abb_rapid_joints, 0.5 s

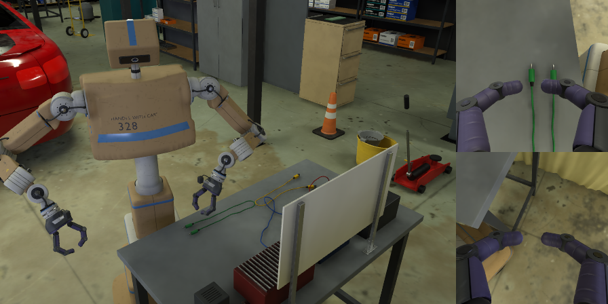R joints 7 62 -22 114 -49 -19 153, 382 -311 101, 47 39 -79, 64 -77 0, 22, tips 0 -19 130, 0 19 131. L joints 17 41 -31 119 -69 -25 142, 310 144 92, 20 -59 -78, -95 -32 0, 22, tips 0 19 130, 0 -19 131. Torso joints 630. Base. Camera 1552 -173 1054, -83 29 -48, 34 94 -1
T_ROB_R: MoveAbsJ [7.0,62.3,-22.5,114.1,-48.9,-18.9,153.5], vmax, fine, tool0;
T_ROB_R: g_MoveTo 21.6;
T_ROB_R: Set_thumb [0.0,-19.3,130.0];
T_ROB_R: Set_index [0.0,18.9,130.7];
T_ROB_L: MoveAbsJ [16.6,41.1,-31.3,118.7,-69.4,-25.4,142.3], vmax, fine, tool0;
T_ROB_L: g_MoveTo 21.7;
T_ROB_L: Set_thumb [0.0,19.1,129.8];
T_ROB_L: Set_index [0.0,-19.2,130.6];
Set_torso [630.4];
Set_base [0.0,0.0,0.0];

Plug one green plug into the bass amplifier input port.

T_ROB_R: MoveAbsJ [6.9,62.3,-22.4,114.1,-48.8,-18.9,153.4], vmax, fine, tool0;
T_ROB_R: Set_thumb [0.0,-19.4,129.8];
T_ROB_R: Set_index [0.0,18.9,130.1];
T_ROB_L: MoveAbsJ [15.2,37.5,-33.3,111.2,-64.9,-26.8,133.5], vmax, fine, tool0;
T_ROB_L: Set_index [0.0,-20.0,130.0];
